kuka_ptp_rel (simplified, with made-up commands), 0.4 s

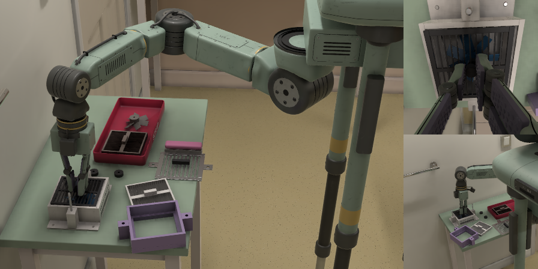R joints 38 94 -87 103 95 -88 -22, 714 141 799, 2 7 -100, -100 3 -2, 12. Torso joints 581. Base. Camera 328 1284 1690, 8 -84 -54, -100 -9 0

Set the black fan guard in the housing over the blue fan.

PTP_REL {A1 0.12, A2 0.46, A3 0.80, A4 0.28, A5 0.58, A6 -0.61, A7 0.25}
GRIP(7.7)
